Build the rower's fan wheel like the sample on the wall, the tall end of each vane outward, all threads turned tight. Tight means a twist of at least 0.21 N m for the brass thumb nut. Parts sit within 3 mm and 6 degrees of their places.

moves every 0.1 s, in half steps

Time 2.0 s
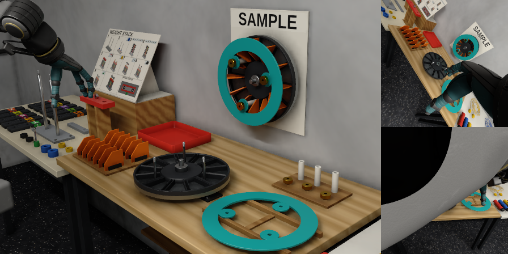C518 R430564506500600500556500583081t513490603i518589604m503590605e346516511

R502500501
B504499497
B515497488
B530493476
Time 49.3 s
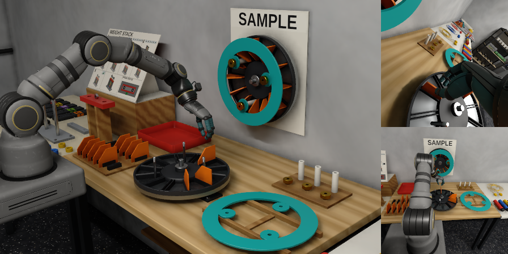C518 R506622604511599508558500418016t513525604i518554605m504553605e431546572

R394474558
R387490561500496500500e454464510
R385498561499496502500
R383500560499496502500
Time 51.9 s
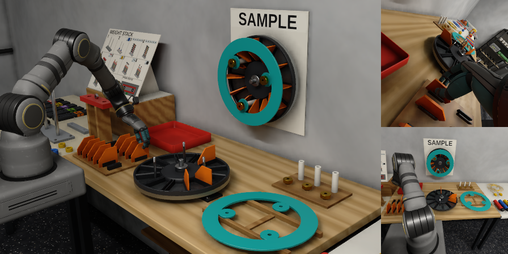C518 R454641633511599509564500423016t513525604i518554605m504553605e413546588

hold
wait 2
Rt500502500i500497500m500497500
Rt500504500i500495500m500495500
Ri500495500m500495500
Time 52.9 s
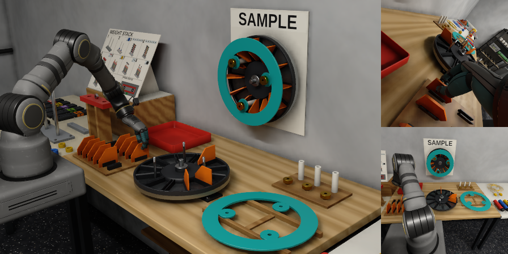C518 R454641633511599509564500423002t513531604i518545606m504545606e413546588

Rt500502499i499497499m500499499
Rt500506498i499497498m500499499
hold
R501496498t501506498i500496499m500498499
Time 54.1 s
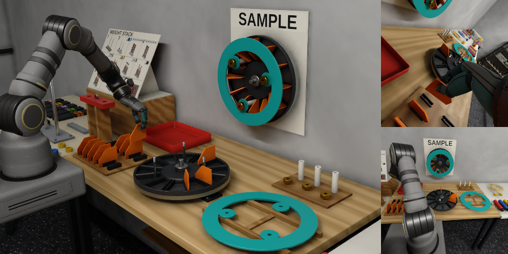C518 R454622632508599510576500435001t513531604i518544606m504545605e409534579

R509446494497452501500
R512448494497452501500
R516450491499452502500
R520454489499452502500
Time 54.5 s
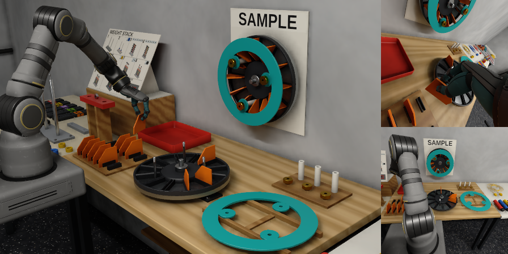C518 R455614632505599511591500458001t513531604i518544606m504545605e406528571

R527460482500452500500
R533470477500452500500
R537480472500450500500
R537490467499450502500
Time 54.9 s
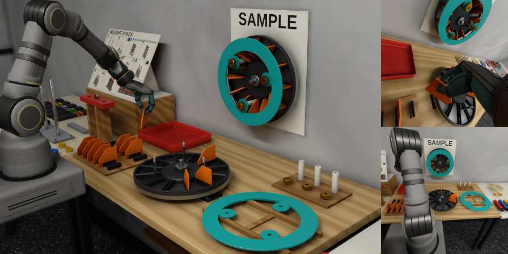C518 R460608629502599511599500485001t513531604i518544606m504545605e404523563

R532496461497452501500
R526498455498452499500
R517500451498452499500
R509500448500452500500
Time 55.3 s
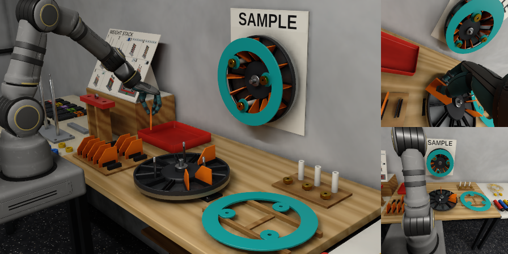C518 R464608622499599510599500513001t513531604i518544606m504545605e402520555

R502500448499452502500
R498498447499452502500
R494498449497452501500
R493500451498452499500
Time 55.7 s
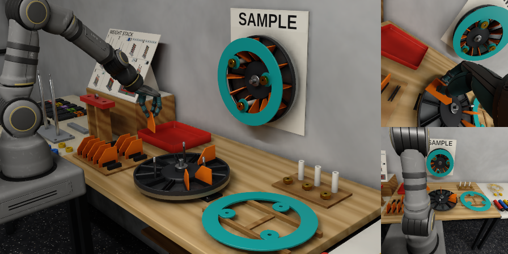C518 R464608613496599509592501539001t513531604i518544606m504545605e398518549

R493500454498454499500
R494502457498458499500
R492502458498458499500
R489504456498456499500
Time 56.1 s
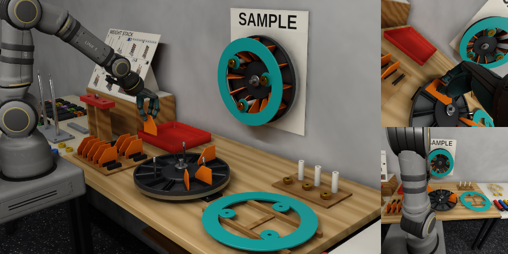C518 R462608606494600507580501560000t513531604i518544606m504545605e395517545

R489508456498452499500
R489512456501450498500
R491520460501450498500
R493528464501450498500
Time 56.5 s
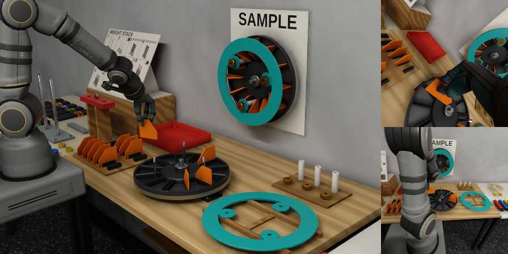C518 R460610598494600505562500579000t513531604i518544606m504545605e394517544

R495542472499452497500e552506485
R496560481498456499500
R498574489500464500500
R501580496
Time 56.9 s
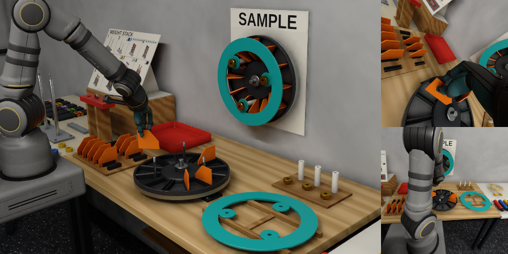C518 R459618594493600503540500592000t513531604i518544606m504545605e404518541

R501576498500488500500
R500560500
R498538499
hold
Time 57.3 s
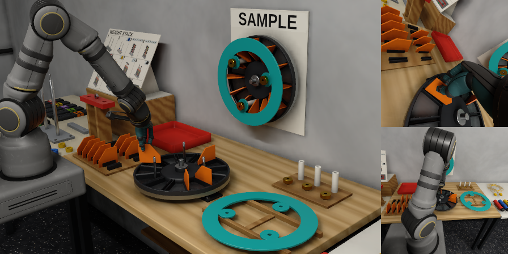C518 R459629594493600503535500594000t513531604i518544606m504545605e415523538

R500506500
hold
hold
hold
R503498502501502503500
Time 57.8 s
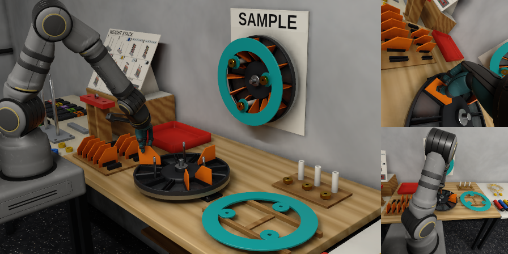C518 R459630594493600502535500594000t513531604i518544606m504545605e416523538

R507498505501504506500
R507500507i499495498
R505504506
R503508502
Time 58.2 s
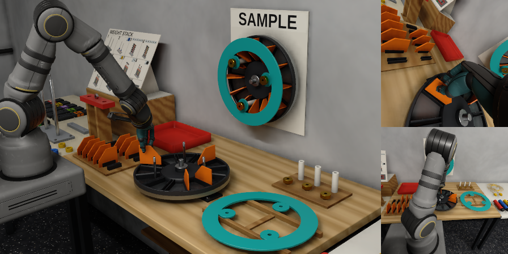C518 R460630595491600503537500593000t513531604i518544606m504545605e417523539

R500512500
R497514501
R496516502
R500516500502500504500
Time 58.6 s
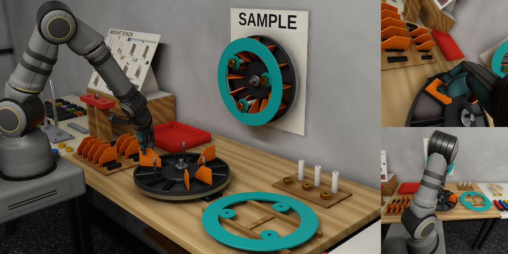C518 R459632595491600503537500593000t513531604i518544606m504545605e419525538

R504516498504500508500
R506514495505500511500
R506512495505500511500
R505508496
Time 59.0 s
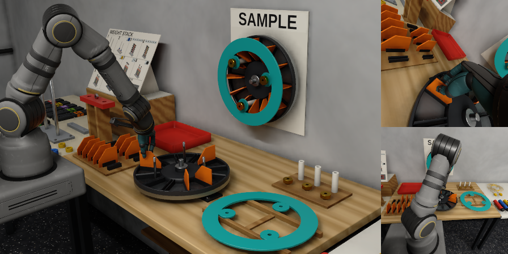C518 R460635595486599505537500593000t513531604i518544606m504545605e422527537

hold
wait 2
Rt500504499i500497499m500499500
Rt500501500i500499500
R502498501t500499500i500501500m500501500
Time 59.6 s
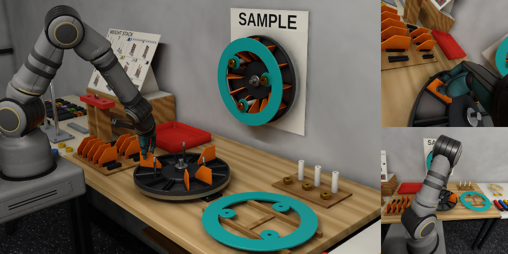C518 R460635595485599506537500593001t513531604i518544606m504545606e423527537

Rt500499500i500501500
Rt500498500i500502500m500502500
Rt500498500i500503500m500503500
Rt500494500i500507500m500508500
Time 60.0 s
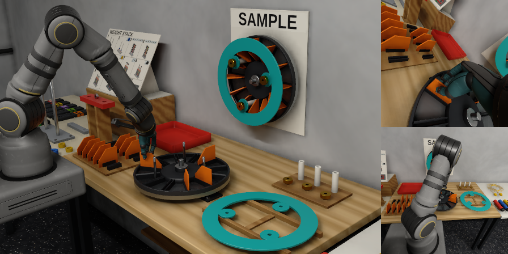C518 R460635595485599506537500593005t513529604i518546606m504547606e423527537

Rt500496500i500508500
Rt500498500
hold
R500496500
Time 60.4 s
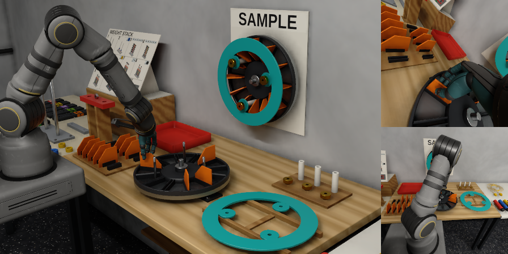C518 R460635595485599506537500593016t513525604i518554606m504554605e423527537

R500482500
R499460502
R492430509499492497500
R478408521497484493500
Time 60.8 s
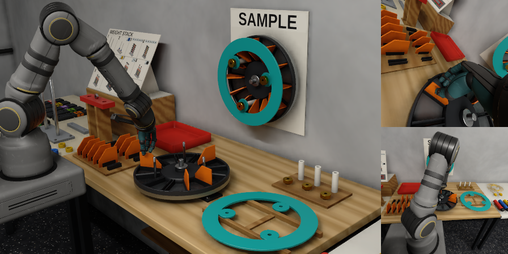C518 R460630595485599506536500593016t513525604i518554606m504554606e419524538

R452420547497472491500
R427450573495462487500
R410480591496456485500
R404494599497454483500
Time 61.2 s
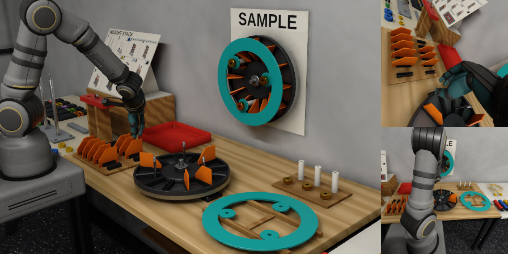C518 R450620605491600501518500598016t513525604i518554606m504554606e408519543

R402498600500454483500
R400498601501454484500
R399500600501454484500
R400498599501454484500
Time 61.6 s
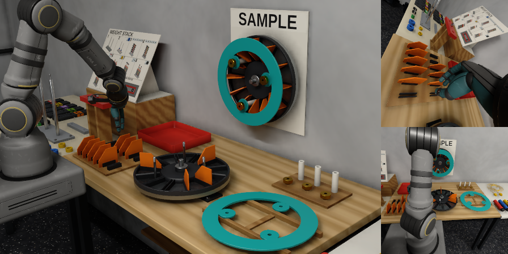C518 R434620621501600500493500600016t513525604i518554606m504554606e407520548

R400500599504454483500
R403498598506456485500
R403502598507456483500
R403504598507456483500
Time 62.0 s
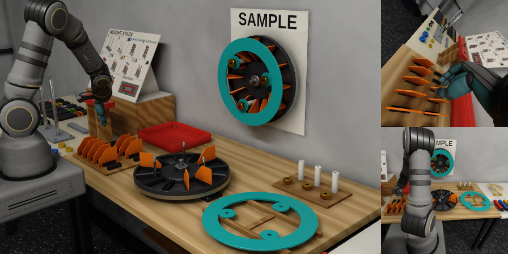C518 R418620637510599503468500595016t513525604i518554606m504554606e409522555

R406518593509454484500
R413534586509456487500
R436554565508460489500
R458564544507468490500
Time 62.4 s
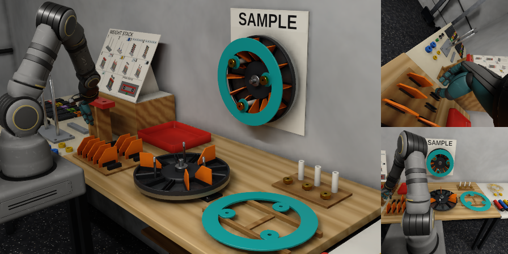C518 R404624652517598511445500584016t513525604i518554606m504554606e412527567

R478556521506478495500
R492542509505488496500
R499522502
R501510498
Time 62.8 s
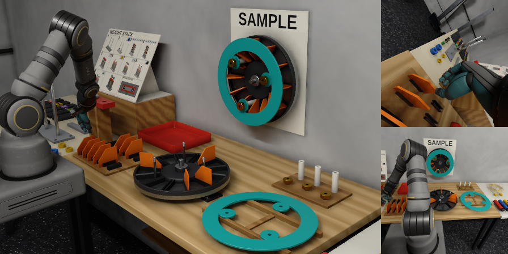C518 R401632655519597515437500578016t513525604i518554606m504554606e417533572

hold
hold
hold
R501510498
R504522498
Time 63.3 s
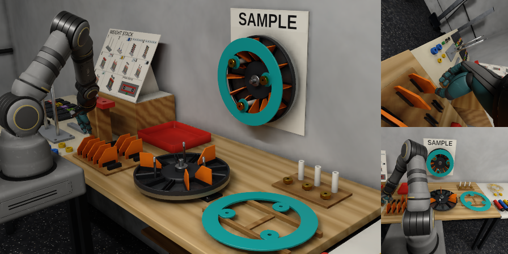C518 R401633655519597515437500578016t513525604i518554606m504554606e418534572

R504536498
R504542501
R503538499
R501528498
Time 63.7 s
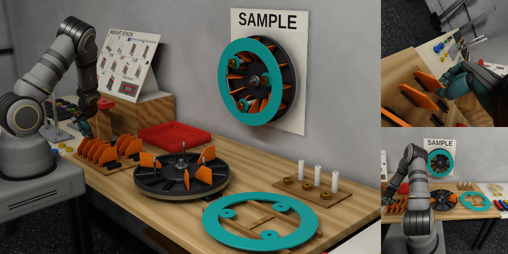C518 R402639655519597515437500578016t513525604i518554606m504554606e421538574

R501514498
hold
hold
hold
Rt500503500i500495500m500497500
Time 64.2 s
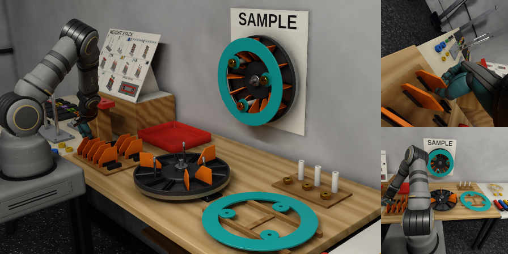C518 R402641655519597515437500578016t513525604i518554606m504554606e422539575

Rt500505500i500493500m500494500
Rt500505500i500493499
Rt500505500i500492499m500494499
Rt500504500i500493500m500494500
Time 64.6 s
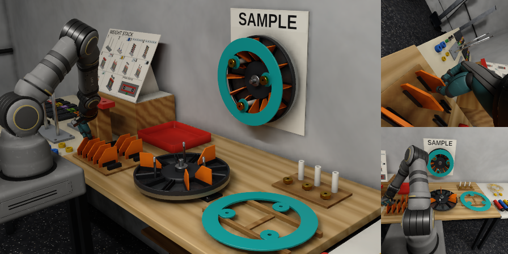C518 R402641655519597515437500578004t513530605i518546605m504548605e422539575

Rt500504500m500495500
Rt500501500i500498499m500499500
Rt500506498i499496498m500500499
R501498498t501508497
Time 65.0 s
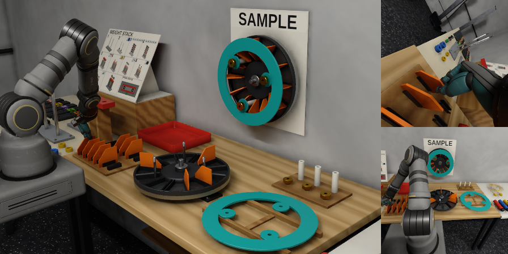C518 R401641655519597515437500578001t513530605i518543606m504545605e422539575

R501482498
R503460499t501507498i500498499
R503422499
R504392498499502502500
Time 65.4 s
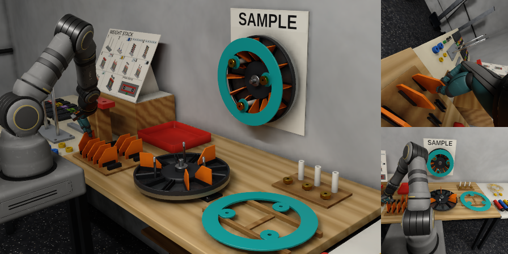C518 R402634655519597515437500578001t512530605i517542605m504545605e420536573

R517372490499506502500
R535372478499510502500e429432434
R564390464499512502500
R587412451499514502500
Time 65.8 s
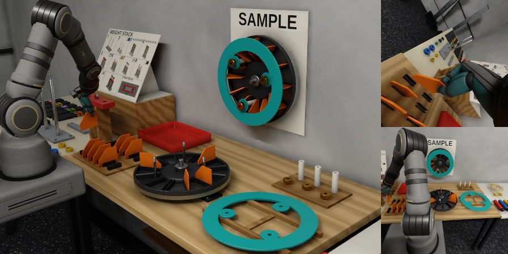C518 R408614651519597514441500581001t512530605i518542605m504546605e409524563

R607440440499514502500
R617462433499514502500
R622482429499514502500
R625492429499514502500
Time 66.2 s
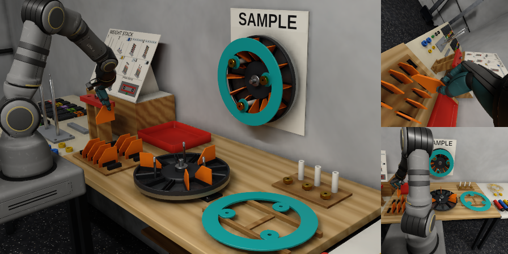C518 R426608641519597512448500585001t512530605i518542605m504546605e407521554

R625498429499514502500
R627500430499514502500
R625500429499514502500
R625500429499516502500
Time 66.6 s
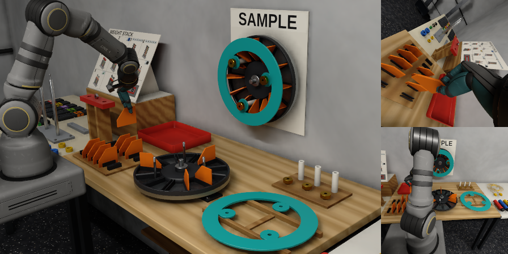C518 R447608629519598510455499589001t512530605i518542605m504546605e410521550

R625500429499516502500
R625500429499514502500
R625500429499514502500
R625500429497514501500t502507498i500500499m500498499
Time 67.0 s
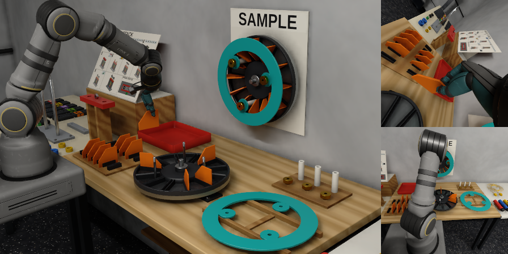C518 R467608617518598508462499593001t512530605i518542605m504546605e417524547

R625500429497516501500
R625500429499514502500
R625500429499514502500
R624500430499514502500
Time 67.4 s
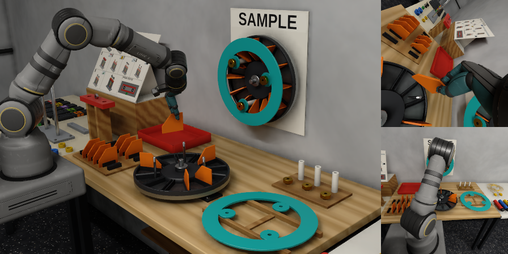C518 R488608606518598506470500595001t512530605i518542605m504545605e426529544

R624500430499516502500
R624500430500516500500
R621510431500514500500
R616526435500514500500
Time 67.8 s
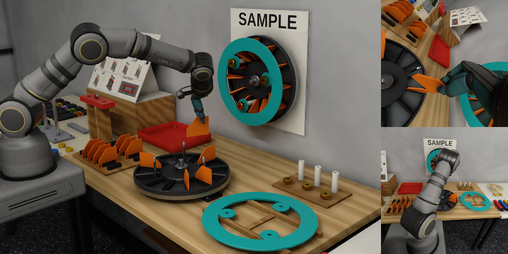C518 R508608594517598504478500598001t512530605i518542605m504545605e436539543

R591560446499512502500
R563588466500512500500
R533600481
R513594495
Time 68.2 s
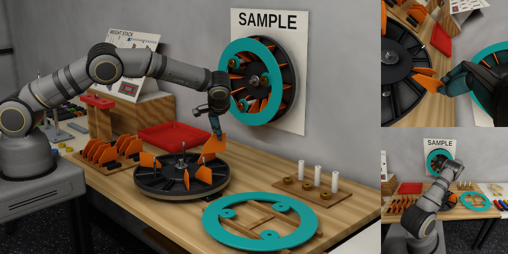C518 R518620589517599503483500599001t512530605i518542605m504545605e445552542

R504570498
R500548500
R500524500
R499510502
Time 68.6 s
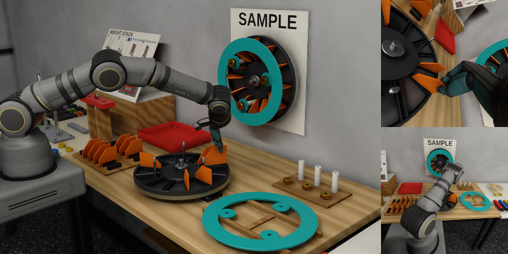C518 R518630588517598503484500599001t512530605i518542605m504545605e447556542

hold
hold
hold
hold
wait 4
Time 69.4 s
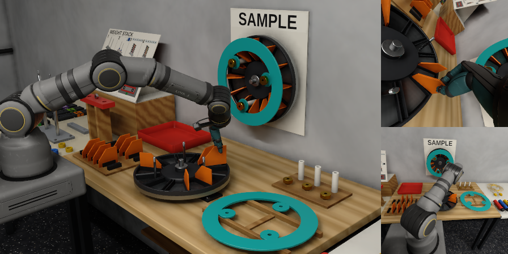C518 R518630588517598503484500599001t512531605i518543606m504545605e447556542

R498498503498514503500
R498498506495526507500
R498500506495528507500
R499504504
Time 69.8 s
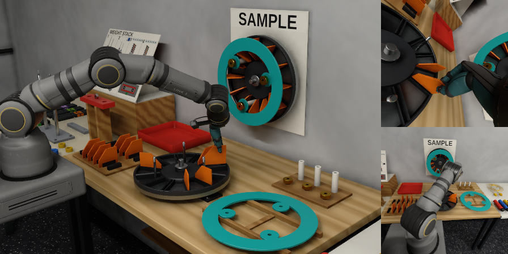C518 R518630589515599500494501600001t512531605i518543606m504545605e446554543

R499510502
R499512502
R502514501
R504516501
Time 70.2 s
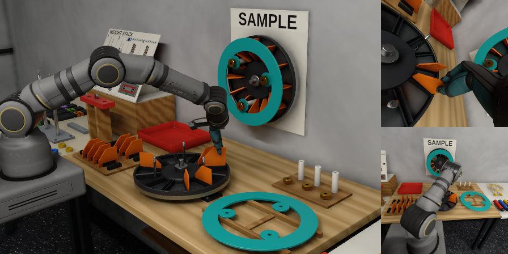C518 R518632589514599499497502600001t512531605i518543606m504545605e446554543

R503516499501500496500
R498516496501500491500
R493514495504500488500
R492512494502500490500
